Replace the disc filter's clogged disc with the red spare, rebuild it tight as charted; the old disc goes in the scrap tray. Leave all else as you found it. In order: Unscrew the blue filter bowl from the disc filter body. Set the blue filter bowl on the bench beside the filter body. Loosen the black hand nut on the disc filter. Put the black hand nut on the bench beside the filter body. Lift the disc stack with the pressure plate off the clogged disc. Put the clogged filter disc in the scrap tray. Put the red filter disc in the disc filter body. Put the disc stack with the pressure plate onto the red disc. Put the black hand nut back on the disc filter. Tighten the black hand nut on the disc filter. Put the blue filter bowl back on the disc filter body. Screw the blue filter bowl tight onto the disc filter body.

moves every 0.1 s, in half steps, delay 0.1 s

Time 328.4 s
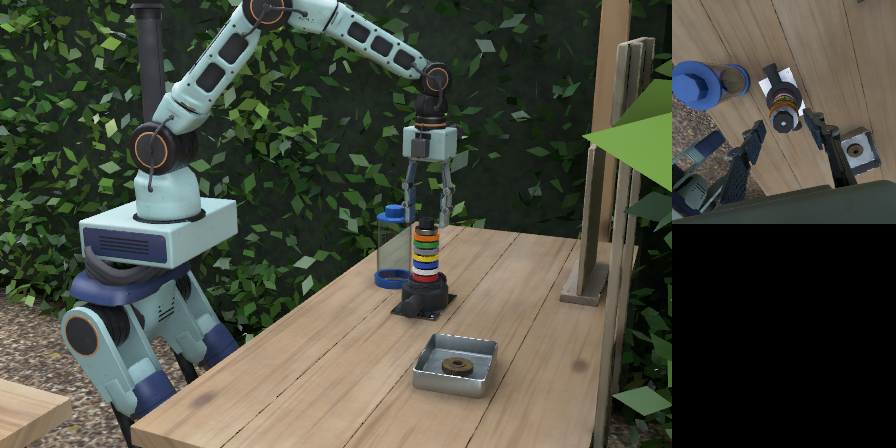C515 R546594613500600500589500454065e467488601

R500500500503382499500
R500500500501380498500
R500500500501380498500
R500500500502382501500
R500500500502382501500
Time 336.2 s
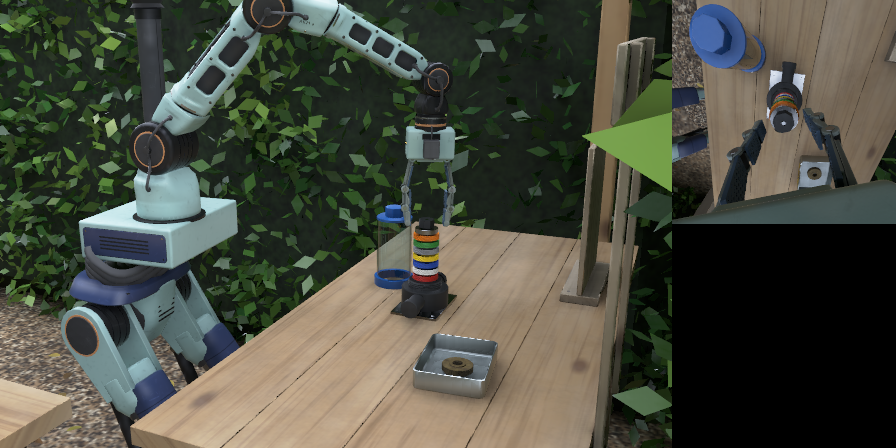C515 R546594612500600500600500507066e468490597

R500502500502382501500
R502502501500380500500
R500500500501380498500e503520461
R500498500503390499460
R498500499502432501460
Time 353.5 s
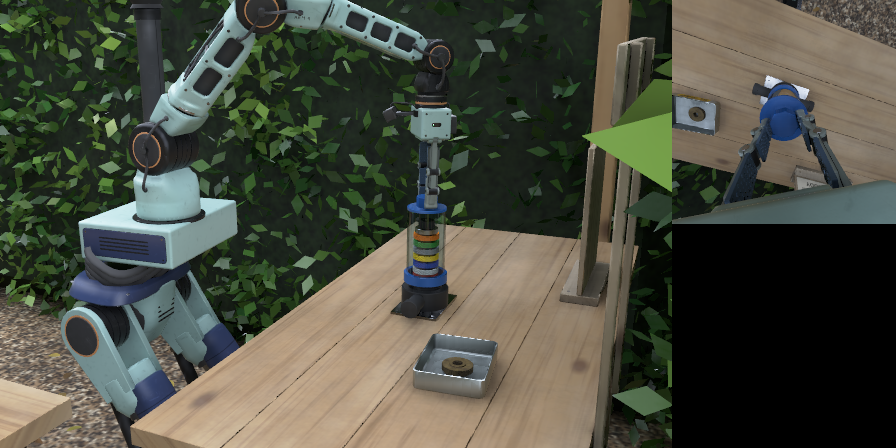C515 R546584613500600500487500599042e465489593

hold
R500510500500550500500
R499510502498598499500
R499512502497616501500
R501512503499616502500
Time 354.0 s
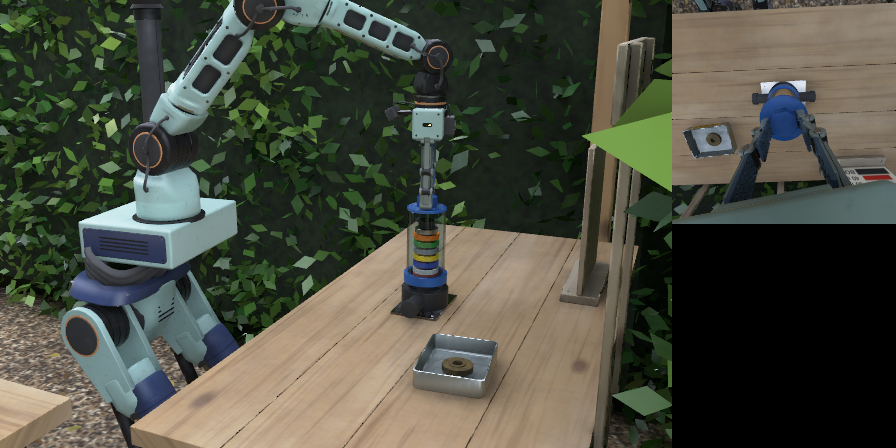C515 R546584613501600500532499595042e464488595

R501512503499620502500
R501512503498618504500
R502512501498620504500
R502512501498620504500
R504512502498620504500
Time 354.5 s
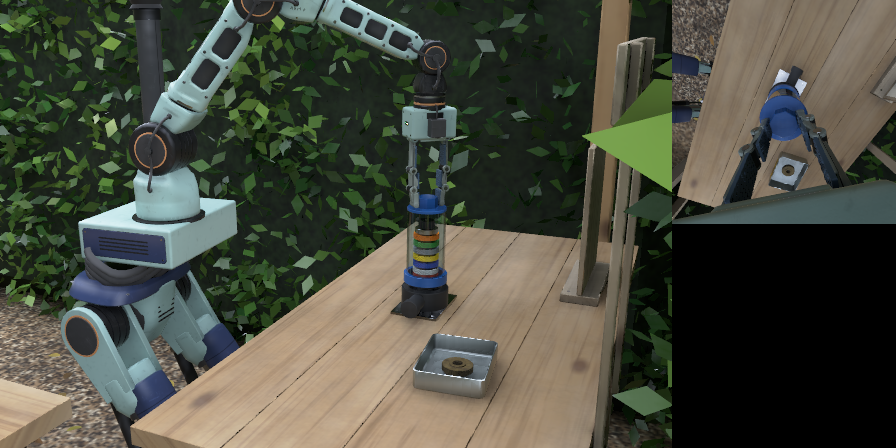C515 R546584613501600501599499514042e463486602

R504512502498616504500
R504512500498618504500
R503512499501620503500
R503512499501620503500
R504510497501618503500
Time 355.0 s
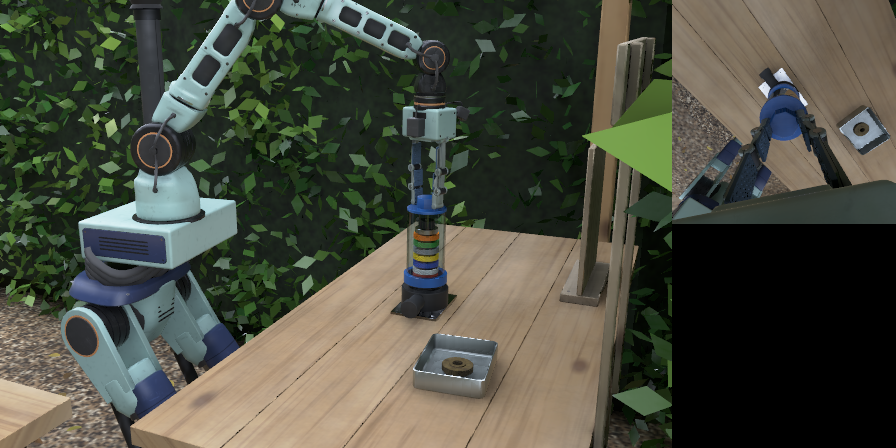C515 R546584613501600500559499419042e463485610

R504510497499622502500
R504510497500620500500
R502510496500620500500
R502510496498618499500
R502510496498620499500
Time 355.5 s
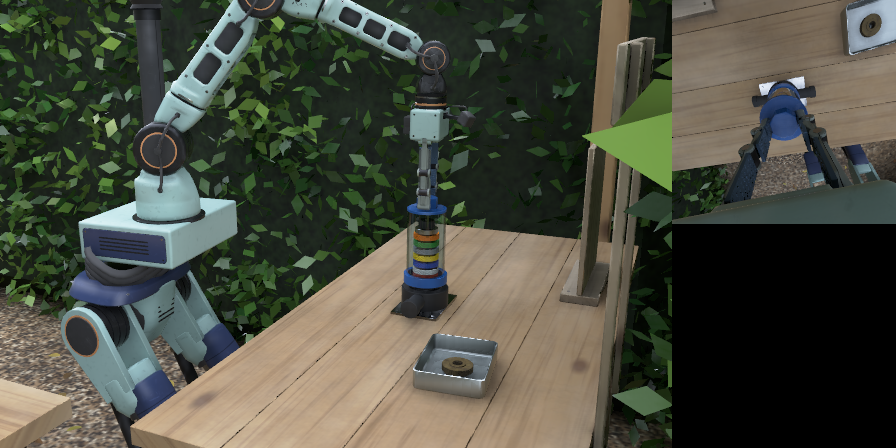C515 R546584613500600500455500410042e464485616

R500510496497620501500
R500510496497618501500
R499510497497618501500
R499510497497620501500
R499510497497618501500
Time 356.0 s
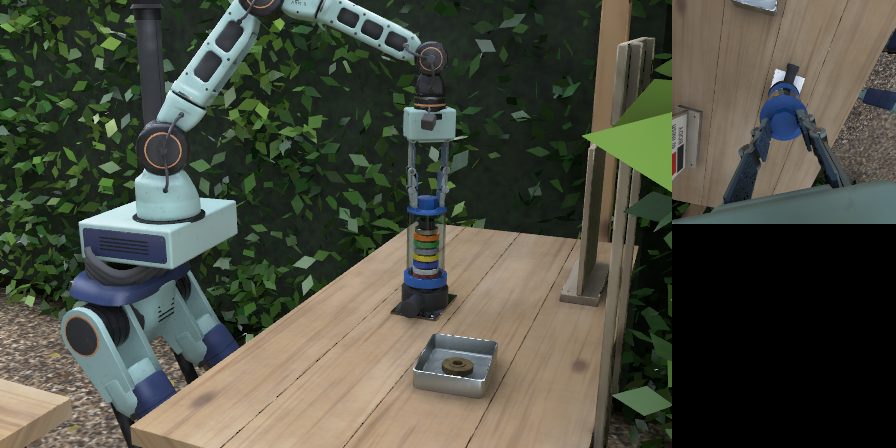C515 R546585613501600501400501499042e464485622

R499510497496618503500
R498510499498620504500
R498510499499620502500
R500510500499618502500
R499510502499620502500
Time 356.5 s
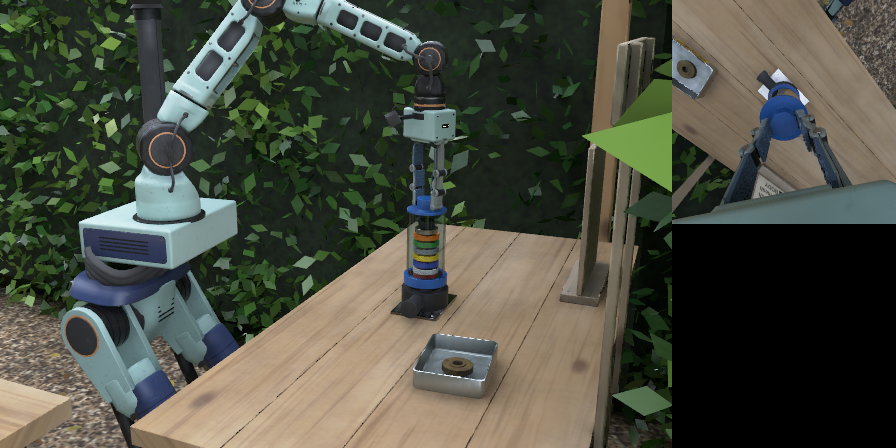C515 R546585613501600500453500588042e464486629

R499510502499612502500
R499510502499570502500
hold
R499508502499506502500
hold
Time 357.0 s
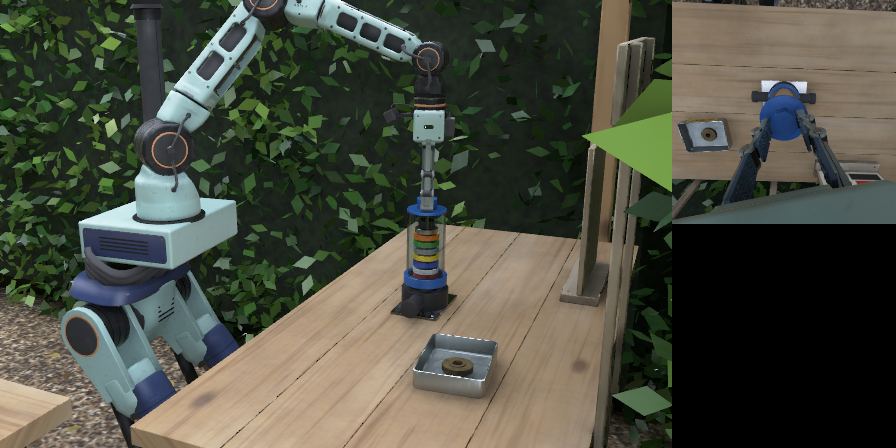C515 R546585613501600500515499599042e465488634

hold
R499510502499500502518
hold
hold
hold
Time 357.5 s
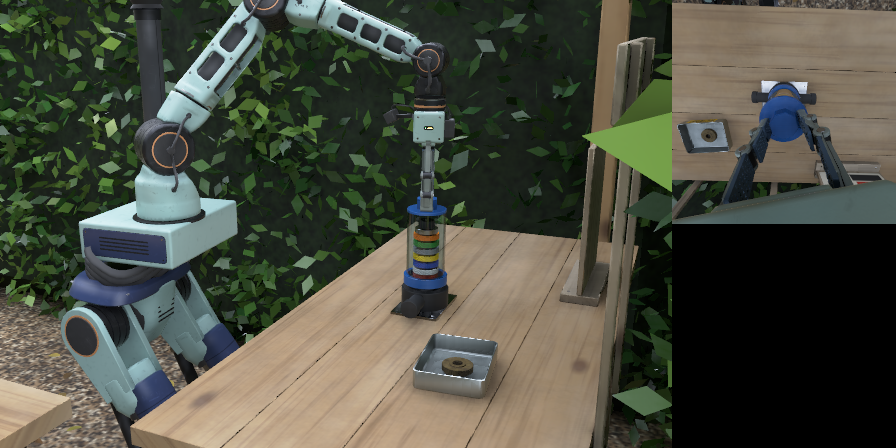C515 R546586613500600500515500599054e465488634

R500504500500492500517
R500504500500452500500
R500502500502406501500
R500500500502386501500
R502500501500380500500
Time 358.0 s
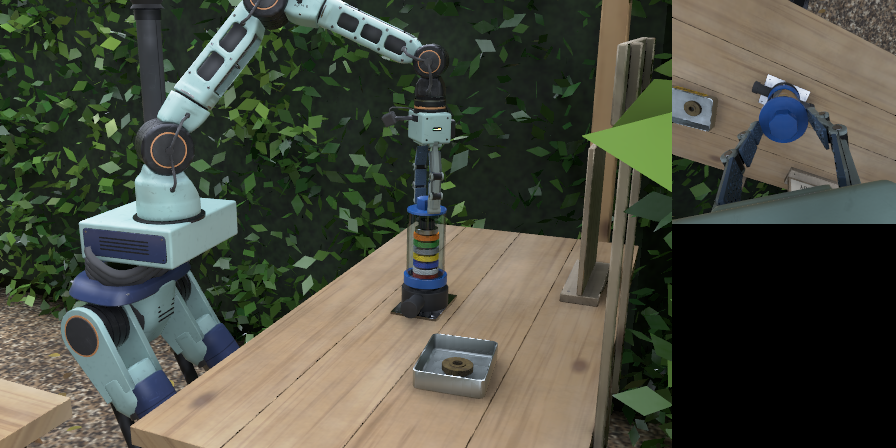C515 R545586613500600500469500595078e465488632

R500498500500380500500
R500498500502378501500
R501500498502382501500
R500500500502382501500
R500498500502382501500
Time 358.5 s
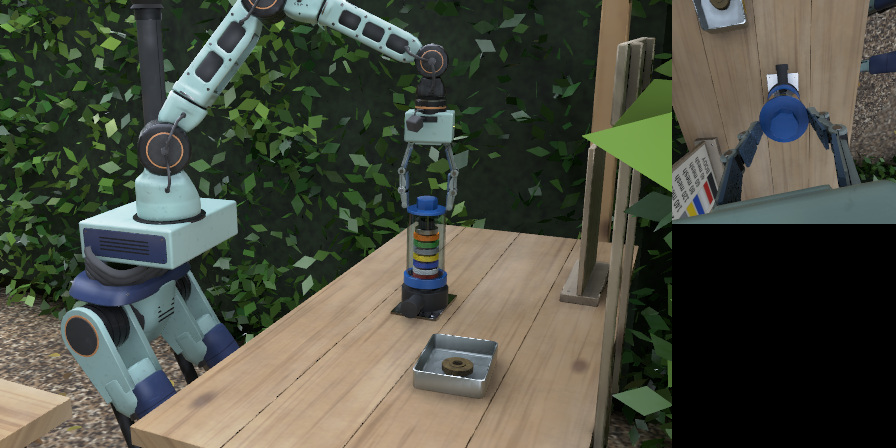C515 R546586613500600500401500513078e464486624

R500498500503382499500e499496481
R500500500503380499500
R500500500502380501500
R501500498500380500500
R501500498500380500500
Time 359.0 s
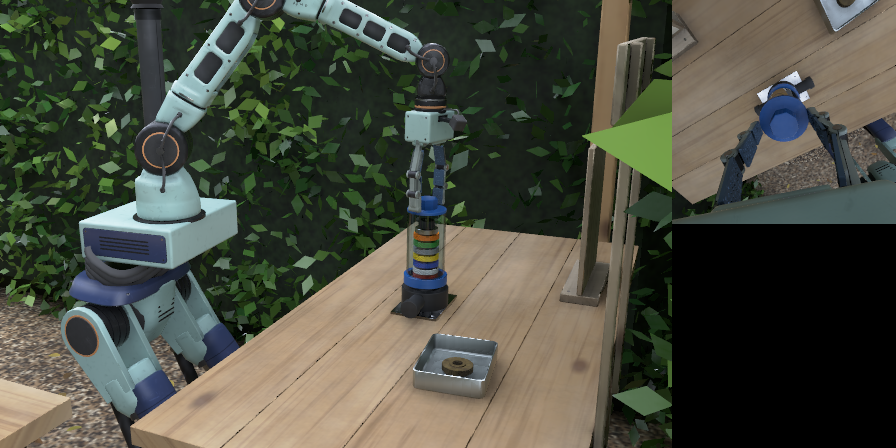C515 R546586613500600500446500416078e464485618

R500500500502382501500
R500500500502380501500
R500500500502380501500
R500498500503382499500
R500498500503382499500
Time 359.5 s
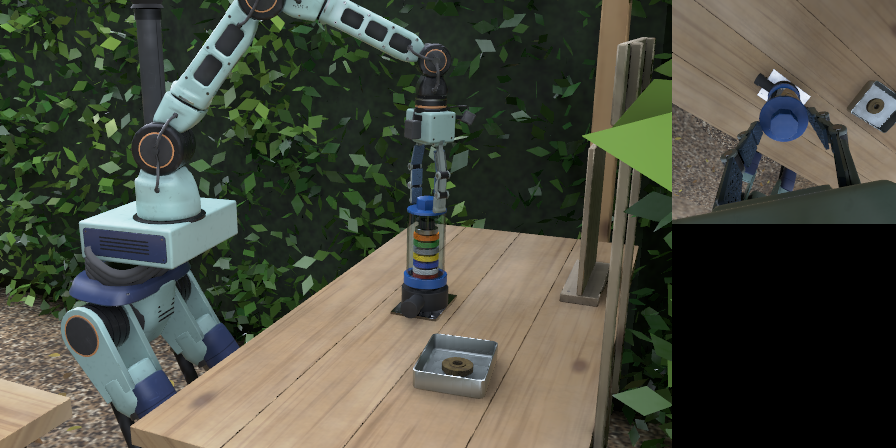C515 R546585613500600500552500414078e464485611

R500500500500380500500
R500500500500382500500
R500500500502380501500
R499500497502380501500
R500500500503378499500
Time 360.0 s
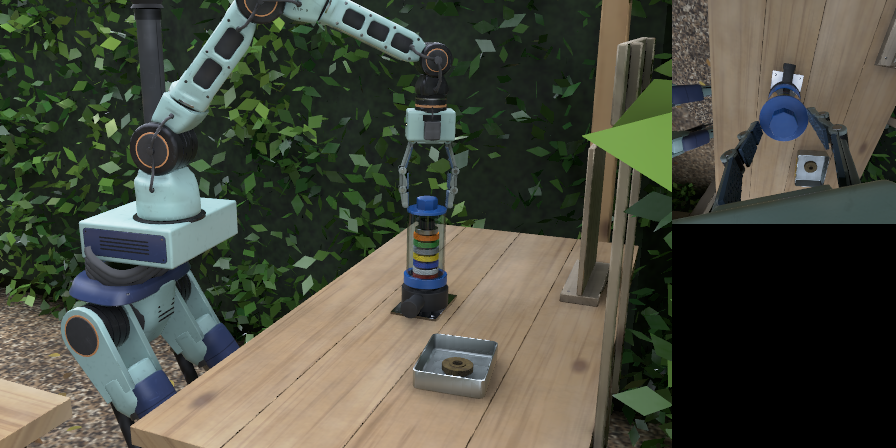C515 R546585613500600500600500509078e464486604

R500498500503380499500
R500500500500382500500
R500500500500382500500
R500500500502388501460
R501500498503432499460
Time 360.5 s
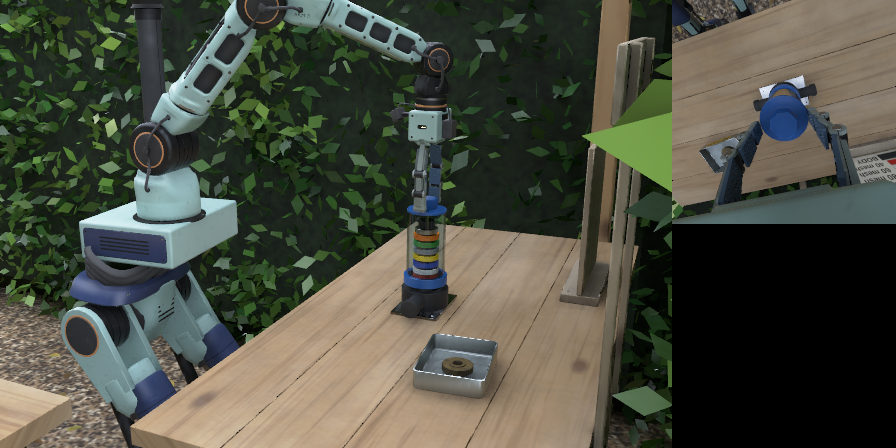C515 R546585613500600500535501594078e465488597

R502502501501476498460
R499500502500496500460
R500500500500500500460
R501500498500500500460
R501500498500500500490
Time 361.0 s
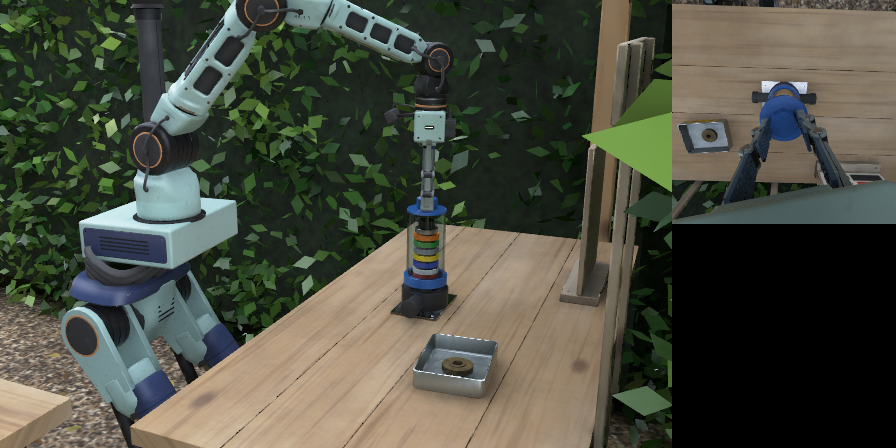C515 R546585613500600500515500599043e465488594

R501500498500500500490
R501500498500508500490
R500500500500550500500
R500500500500596500500
R500502500497618501500
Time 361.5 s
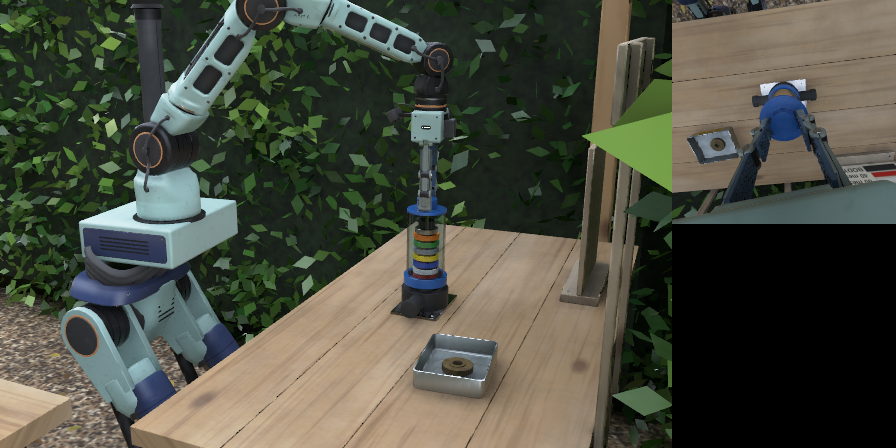C515 R546585613500600500539500592042e465488595

R500502500497622501500
R500502500497620501500
R500502500497620501500
R500502500496622503500
R500502500496622503500
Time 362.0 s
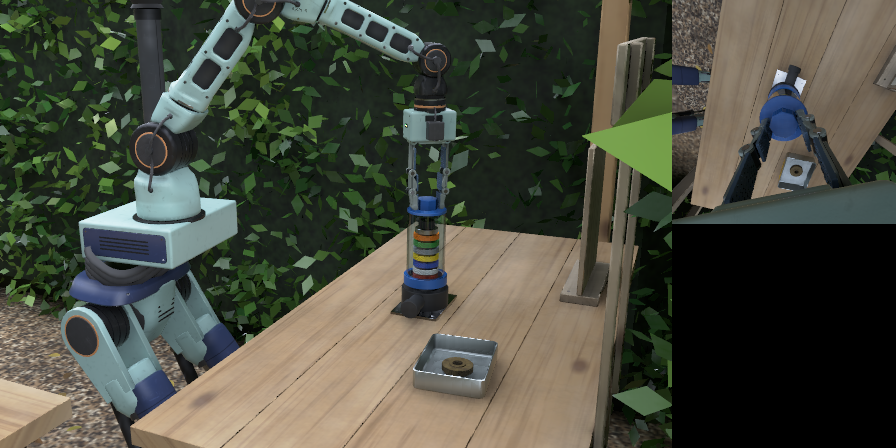C515 R546585613501600501600499505042e464486602

R500502500498620504500
R502502501499618502500
R502500501499618502500
R502500501499620502500
R503500499499618502500
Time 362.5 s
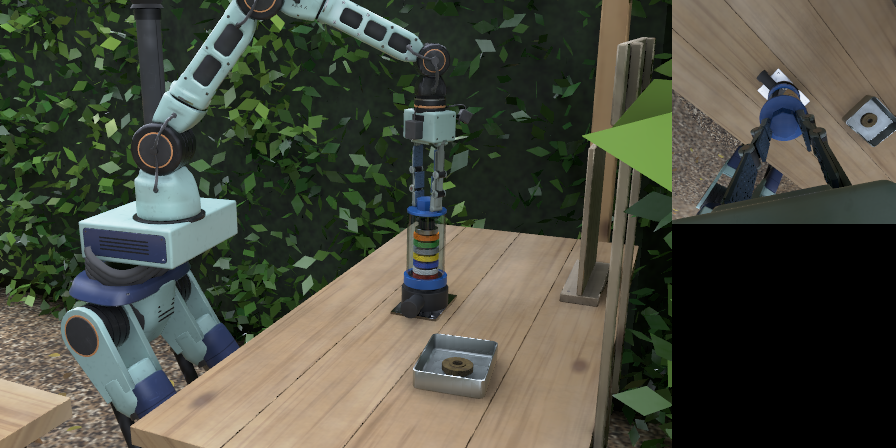C515 R546585613500600500547500412042e464485610

R503500499500620500500
R503500499498620499500
R503500499498622499500
R501500498497618501500
R501500498497618501500
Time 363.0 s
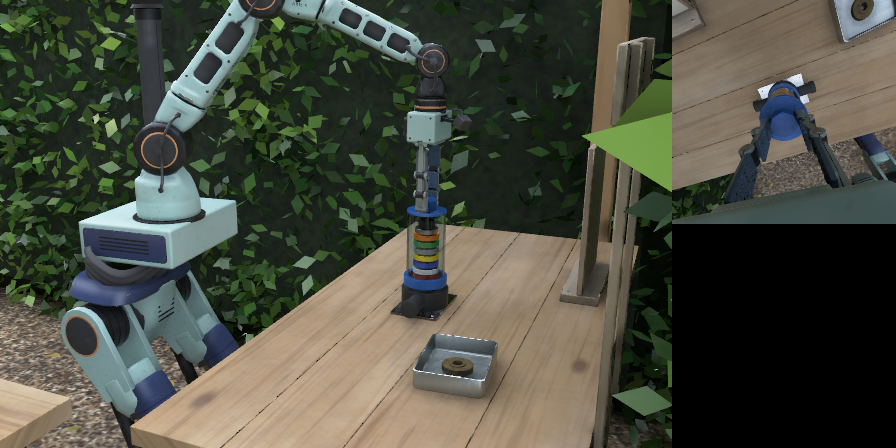C515 R546586613500600501441501419042e464485616

R501500498497620501500
R501500498496620503500
R501500498496620503500
R501500498496620503500e507508538
R501500498498620504500
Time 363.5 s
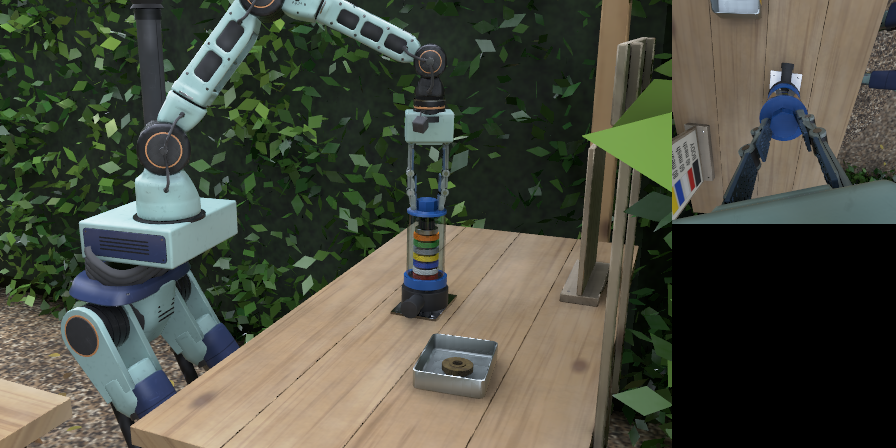C515 R546586613501600501402501518042e464485623

R501500498498620504500
R501500498498620504500
R501500498499618502500
R500500500499622502500
R500500500500612500500
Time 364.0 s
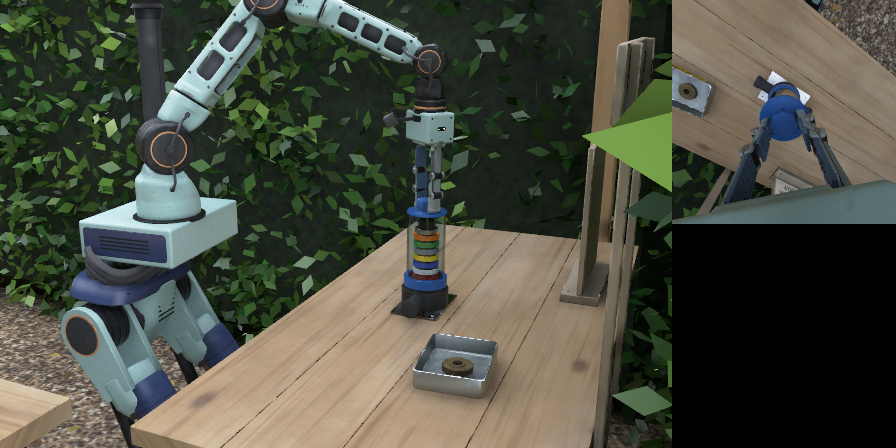C515 R546586613500600500473500596042e465487631

R500500500500570500500
R500498500500524500500
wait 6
R499496502
hold
hold
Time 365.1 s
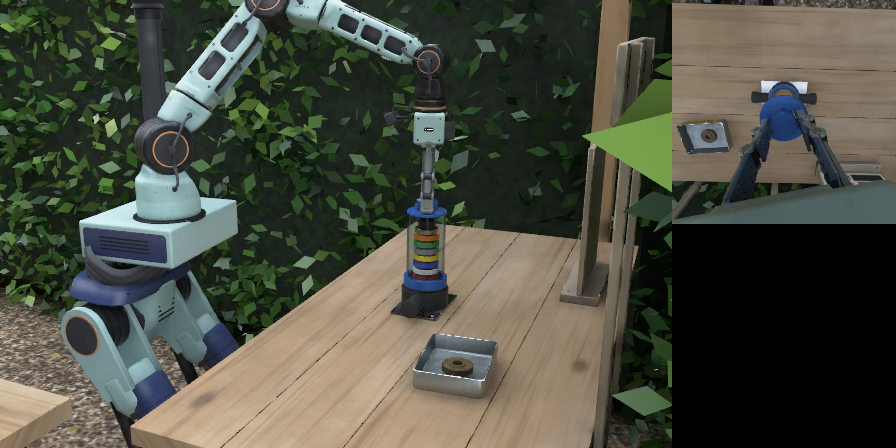C515 R546586613500600500516500599042e465489635

R499496502500500500518
hold
hold
hold
hold
hold
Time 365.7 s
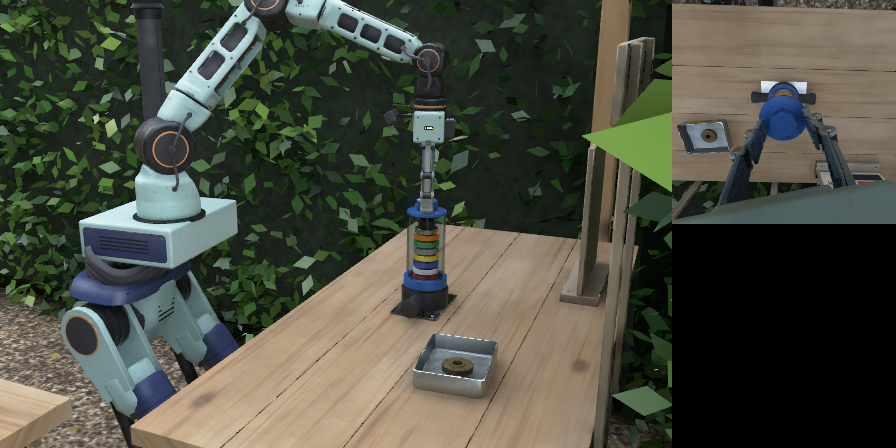C515 R546586613500600500516500599060e465488635

R499502497500472500518
R501502498500426500500
R500500500500392500500
R500500500500382500500
R500500500502380501500
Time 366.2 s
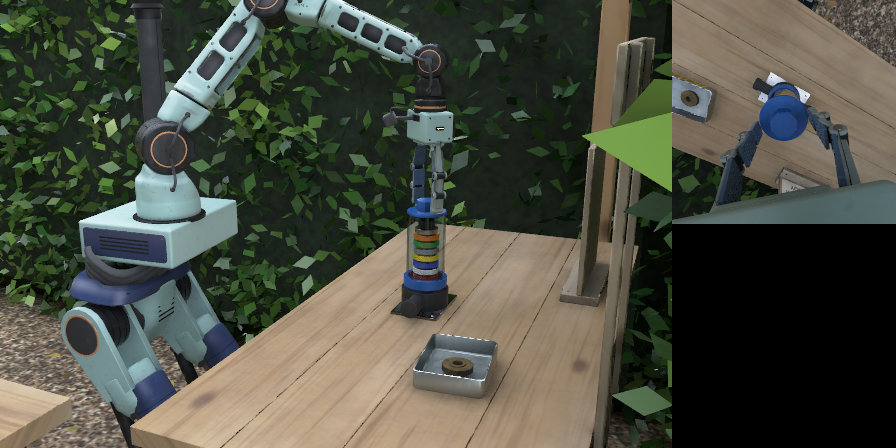C515 R546586613500600500458500591078e465487632

R501500498502382501500
R500500500502382501500
R500500500502378501500
R500500500503380499500
R500500500503382499500
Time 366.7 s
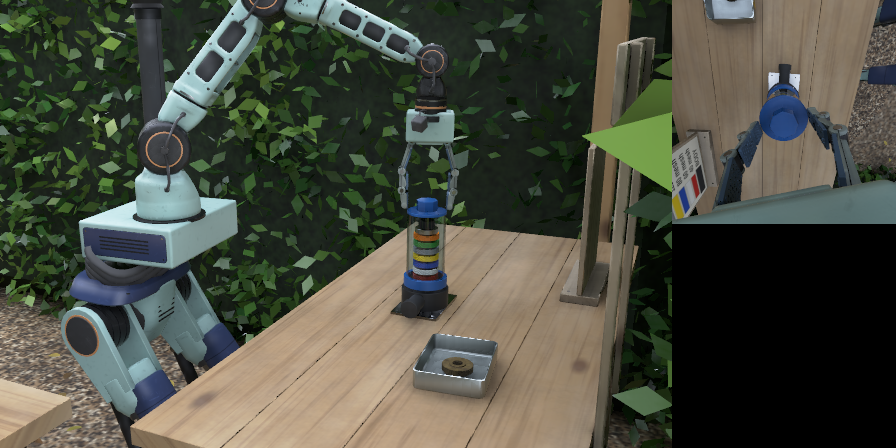C515 R546586613500600500400500502078e465486624

R498500499500382500500
R500500500500380500500
R500500500502380501500
R501500498502380501500
R500500500503380499500
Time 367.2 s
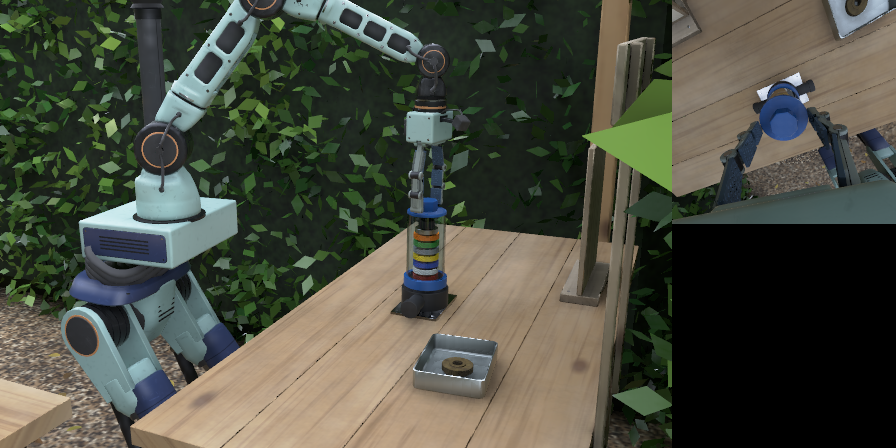C515 R546586613500600500455500411078e464485617

R500500500503382499500
R500500500500380500500
R500500500500382500500
R500500500502382501500
R499500497502380501500
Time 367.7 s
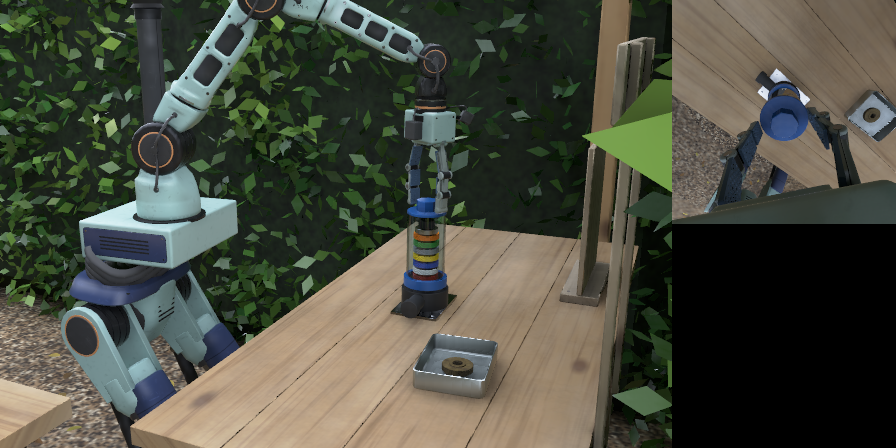C515 R546586613500600500561500420078e464485610

R500500500502380501500
R499500502502380501500
R500500500503380499500e499504481
R501500498503380499500
R500500500501380498500
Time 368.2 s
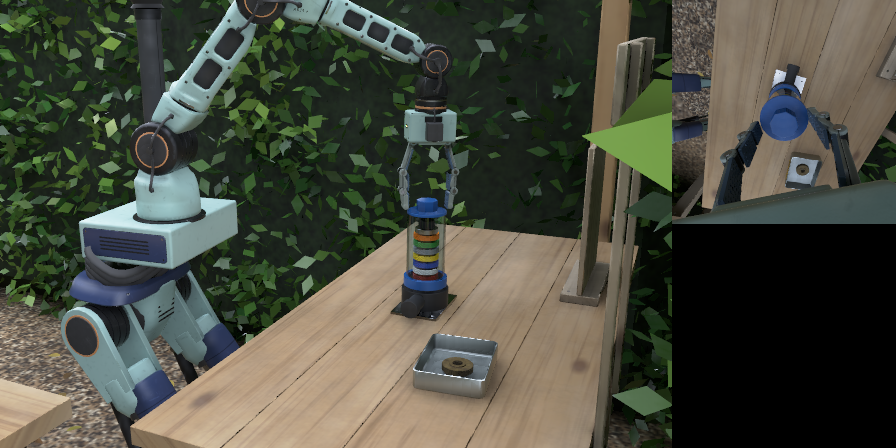C515 R546586612500600500598500520078e464486603

R500500500500380500500
R500500500502380501500
R502500501502380501500
R500500500503408499460
R499500502501456498460
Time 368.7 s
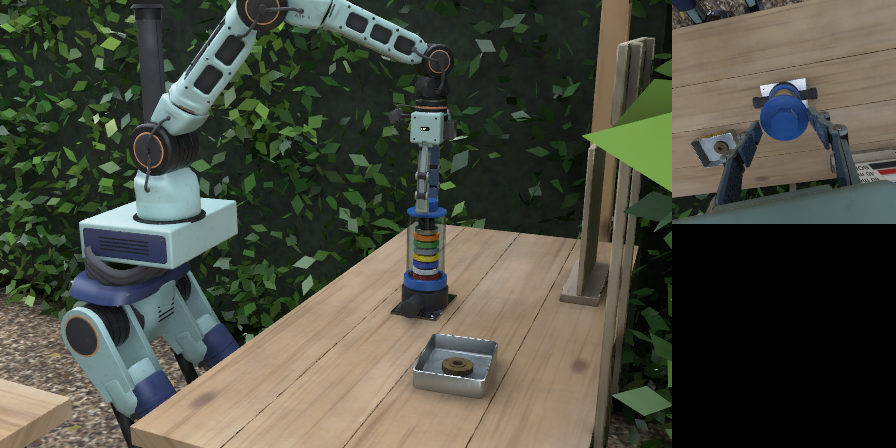C515 R546586613500600500526500597078e465488596

R500502500500490500460
R500500500500500500460
R500500500500500500460
R500500500500500500460
R500500500500502500490
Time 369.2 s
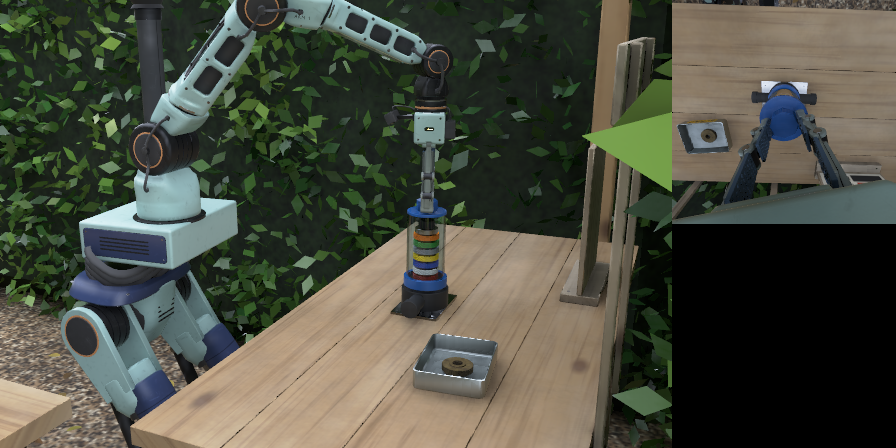C515 R546586613500600500515500599042e465488595

R500500500500502500490
R498500499500526500490
R498500499500574500500
R500500500499608502500
R500500500497620501500
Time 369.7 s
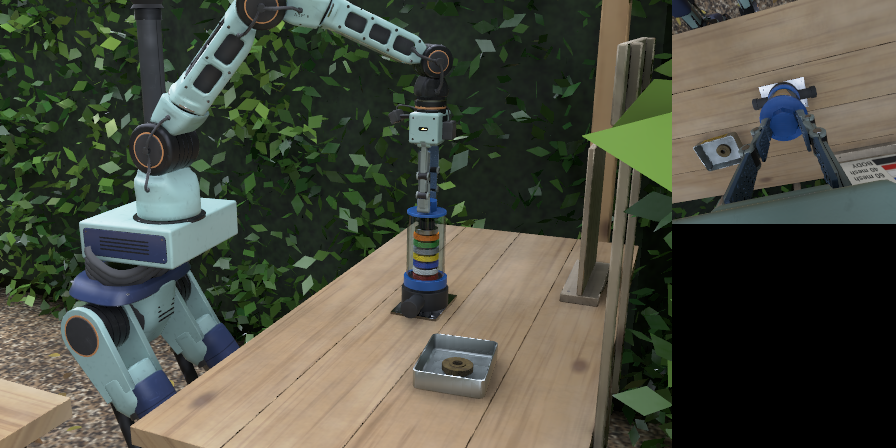C515 R546586613500600500549500587042e465488596

R500500500497622501500
R500500500497620501500
R500500500497618501500
R500500500496618503500
R500500500498618504500
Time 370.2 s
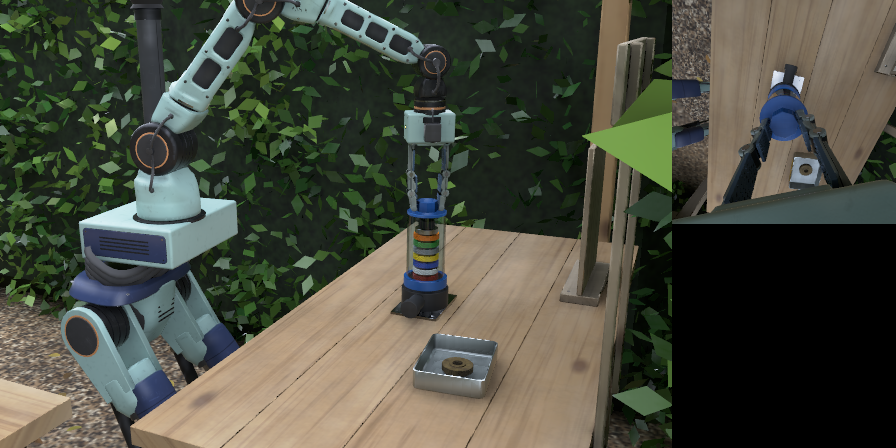C515 R546586613501600501600499493042e464486604

R500500500499620502500
R500500500499622502500
R500500500499618502500
R500500500499618502500
R500500500499618502500
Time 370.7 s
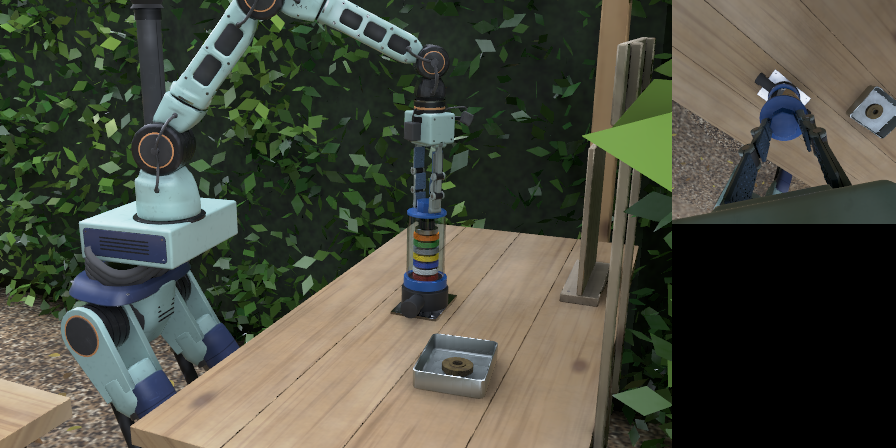C515 R546586613501600500537500407042e464485611

R500500500499620502500
R500500500499620502500
R500500500497620501500
R500500500497622501500
R500500500497618501500
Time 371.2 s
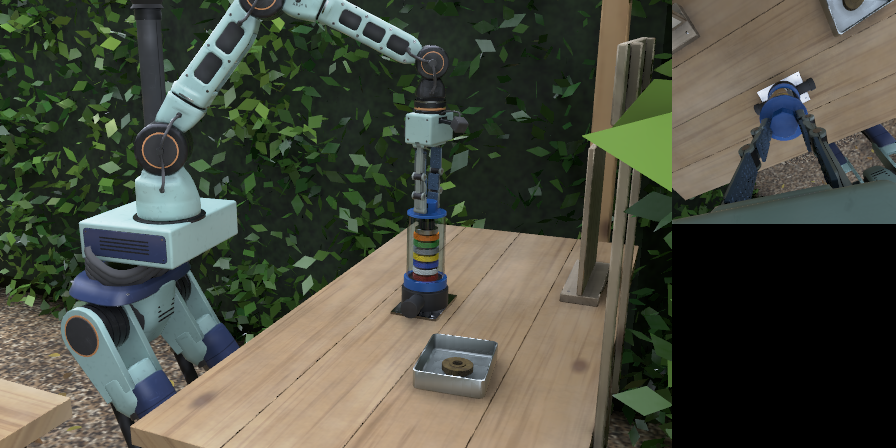C515 R546586613500600501432501427042e464485617

R500500500497618501500
R501500498496618503500
R501500498496622503500
R500500500498620504500
R500500500499618502500
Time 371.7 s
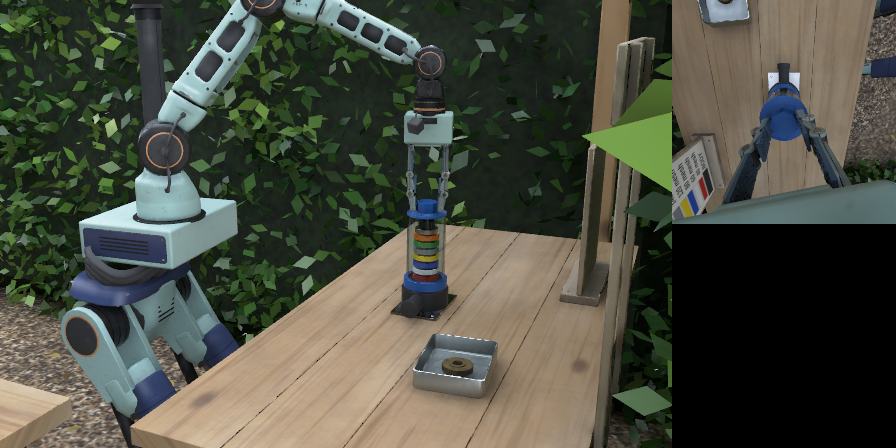C515 R546587613501600500404501530042e464486624

R500500500499618502500
R500500500499620502500
R500500500499622502500
R500498500499620502500
R500498500499592502500
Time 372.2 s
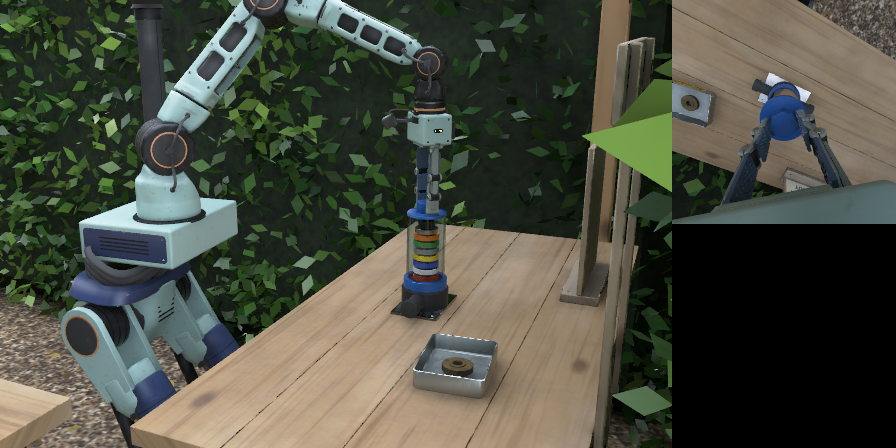C515 R546587613501600500485500599042e465488632

R500498500499546502500
hold
hold
R499498502500506500518
hold
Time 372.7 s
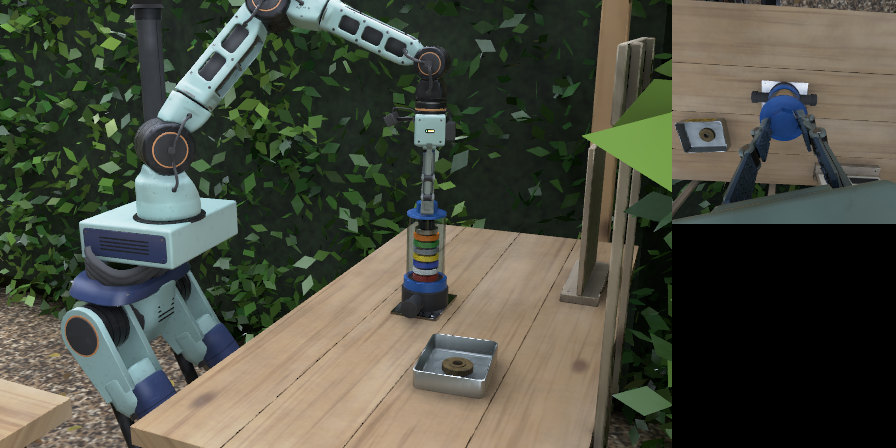C515 R546587613500600500513500599042e466489635

hold
hold
R498498499500502500540
R498482499500500500540
R500462500500500500540
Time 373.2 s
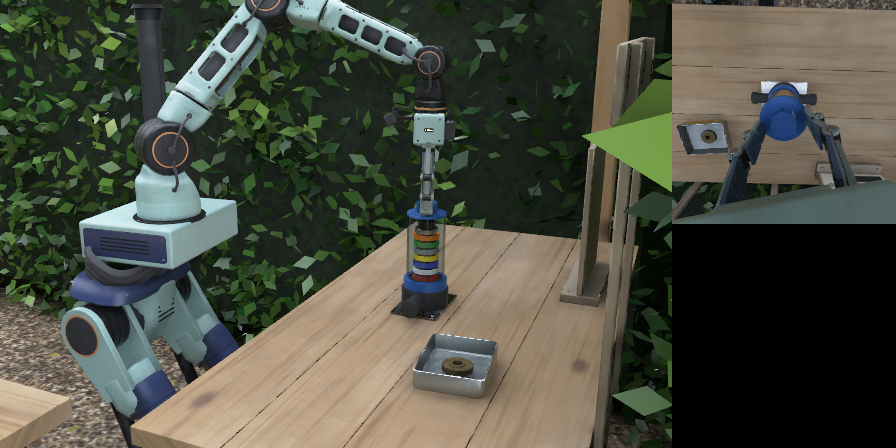C515 R545586613500600500516500599072e465489635

R500442500500500500540
R496430503500500500540e481486506
R491426504500500500533e478486511
R485428508e476486510
R480428508e472486510
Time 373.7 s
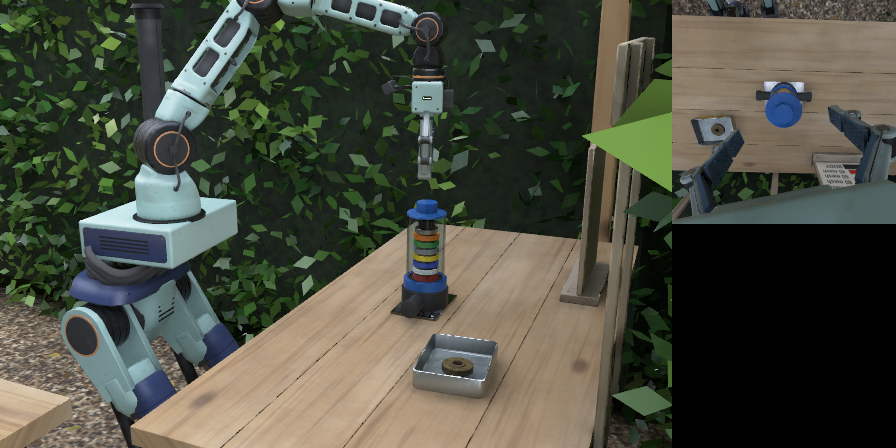C515 R544569614500600500516500599138e461485635

R477432508e471486512
R479446509e476490510
R483460507e482492508
R489480503
hold
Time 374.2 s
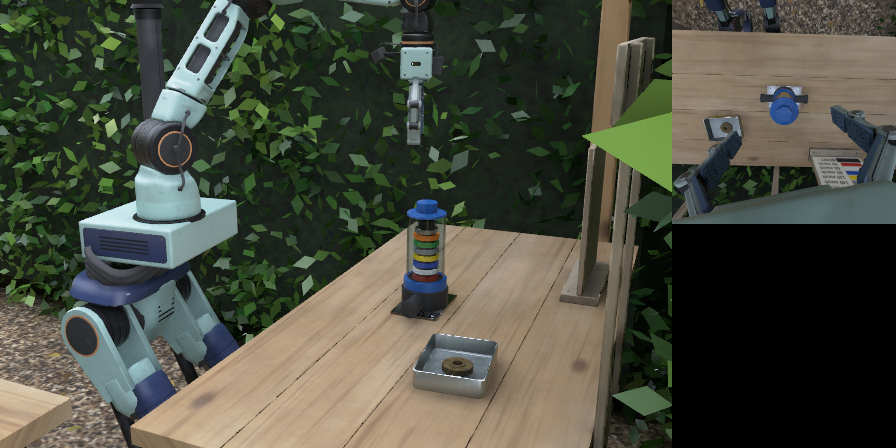C515 R539554615500600500516500599138e454482638

hold
hold
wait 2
R500502500
hold
hold
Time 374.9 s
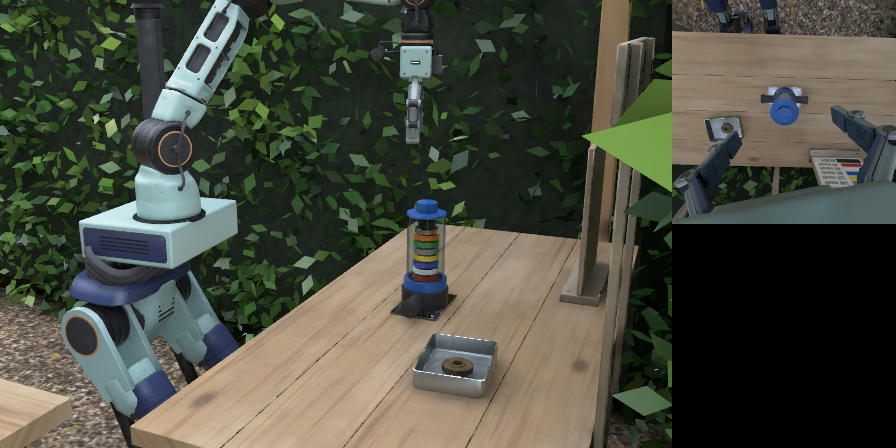C515 R539555615500600500516500599138e454482638

hold
hold
hold
hold
hold
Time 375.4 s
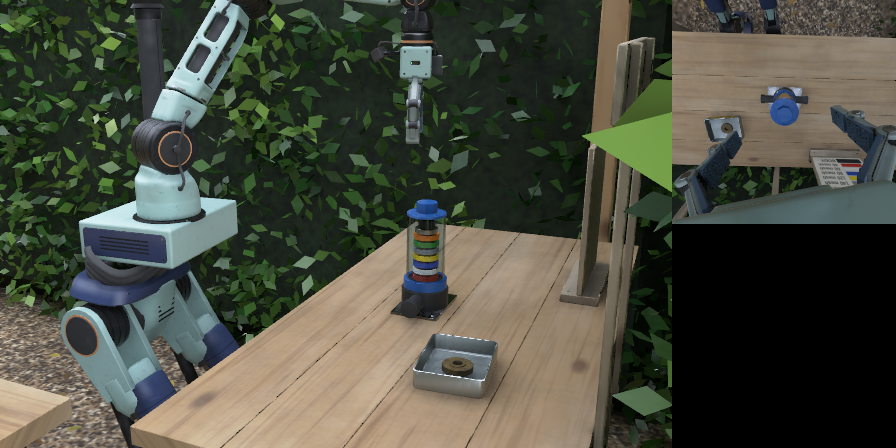C515 R539555615500600500516500599138e454482638

hold
